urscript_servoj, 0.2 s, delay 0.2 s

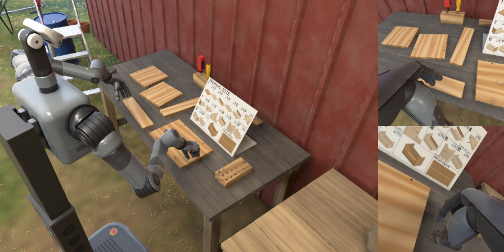R joints 12 28 -45 86 -10 -64 80, 556 -194 866, 3 0 -100, 91 -42 2, 8, tips 17 29 124, 25 63 125, 6 44 75, -13 40 67. L joints 16 85 -42 118 60 -43 83, 515 305 1033, -10 -50 -86, -85 -40 33, 96, tips 17 12 122, 29 -104 124, 6 -106 125, -18 -105 122. Torso joints 839. Base. Camera -250 -970 2048, 54 53 -66, 69 -72 -1
servoj([0.2157, 0.4942, -0.7893, 1.5048, -0.1671, -1.1099, 1.4015]) # right
rq_move(234) # right
set_thumb([0.017, 0.029, 0.124]) # right
set_index([0.025, 0.063, 0.125]) # right
set_middle([0.006, 0.044, 0.075]) # right
set_ring([-0.013, 0.040, 0.067]) # right
servoj([0.2830, 1.4799, -0.7401, 2.0680, 1.0463, -0.7544, 1.4504]) # left
rq_move(0) # left
set_thumb([0.017, 0.012, 0.122]) # left
set_index([0.029, -0.104, 0.124]) # left
set_middle([0.006, -0.106, 0.125]) # left
set_ring([-0.018, -0.105, 0.122]) # left
set_torso([0.839])
set_base([0.000, 0.000, 0.0000])

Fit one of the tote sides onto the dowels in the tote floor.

servoj([0.2161, 0.4942, -0.7891, 1.5043, -0.1663, -1.1097, 1.4011]) # right
rq_move(233) # right
set_index([0.025, 0.064, 0.125]) # right
set_middle([0.006, 0.044, 0.074]) # right
set_ring([-0.013, 0.040, 0.066]) # right
servoj([0.4093, 1.3422, -0.8646, 1.8909, 0.9679, -0.7210, 1.1597]) # left
set_middle([0.006, -0.106, 0.124]) # left
